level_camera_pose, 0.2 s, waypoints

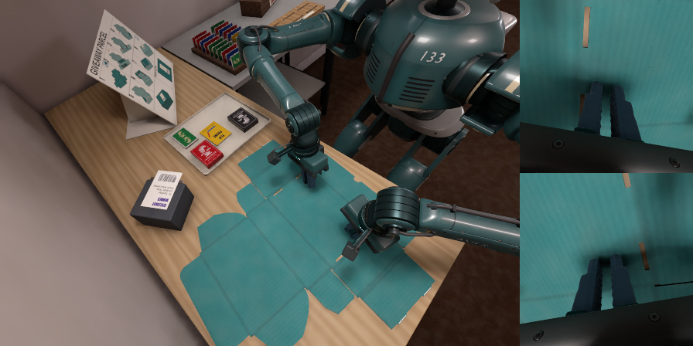R 69 599 358, 10 98 -18, -53 20 83, 12. L 157 599 209, -11 98 18, -51 -21 83, 11. Base. Camera 617, -10 83 55, 99 12 0
R517650340510598482447520583012 L539650302489598518449479583011 B500500500

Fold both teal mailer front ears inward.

R521651339509598482454520587012 L539650300490598519455479587012
